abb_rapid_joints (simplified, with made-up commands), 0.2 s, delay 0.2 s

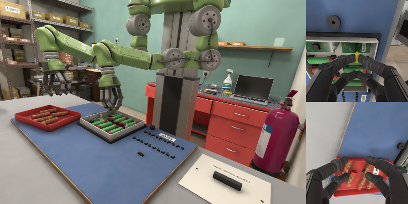R joints 18 -4 74 40 131 150 -9, 516 -281 111, 0 23 -97, -40 89 21, 32, tips 19 -24 146, 18 24 147, -18 24 146, -18 -24 146. L joints -45 -16 91 23 42 -139 95, 388 -45 72, 0 26 -97, -100 1 0, 0, tips 18 7 146, 18 -8 146, -18 -5 145, -18 4 145. Torso joints 691. Base. Camera 837 487 314, -78 -55 -28, -59 80 9
T_ROB_R: MoveAbsJ [17.9,-4.2,74.2,40.3,131.4,150.5,-8.8], v10, fine, tool0;
T_ROB_R: g_MoveTo 31.9;
T_ROB_R: Set_thumb [18.6,-24.0,146.3];
T_ROB_R: Set_index [18.4,23.9,146.5];
T_ROB_R: Set_middle [-18.4,24.1,146.4];
T_ROB_R: Set_ring [-18.4,-24.1,146.3];
T_ROB_L: MoveAbsJ [-45.0,-15.9,91.1,23.2,42.2,-139.3,95.2], v10, fine, tool0;
T_ROB_L: g_MoveTo 0.0;
T_ROB_L: Set_thumb [18.3,6.5,145.6];
T_ROB_L: Set_index [18.4,-7.9,146.0];
T_ROB_L: Set_middle [-18.4,-4.8,145.3];
T_ROB_L: Set_ring [-18.4,4.2,145.3];
Set_torso [690.8];
Set_base [0.0,0.0,0.0];

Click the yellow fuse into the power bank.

T_ROB_R: g_MoveTo 31.8;
T_ROB_R: Set_index [18.4,23.8,146.6];
T_ROB_R: Set_middle [-18.4,24.0,146.5];
T_ROB_R: Set_ring [-18.4,-24.0,146.4];
T_ROB_L: MoveAbsJ [-45.0,-15.0,89.2,23.4,41.3,-138.0,94.4], v40, fine, tool0;
T_ROB_L: g_MoveTo 0.5;
T_ROB_L: Set_thumb [18.4,-23.2,125.4];
T_ROB_L: Set_index [18.4,33.4,113.7];
T_ROB_L: Set_middle [-18.4,34.2,114.3];
T_ROB_L: Set_ring [-18.4,-35.8,113.3];
Set_base [0.1,-0.1,0.0];
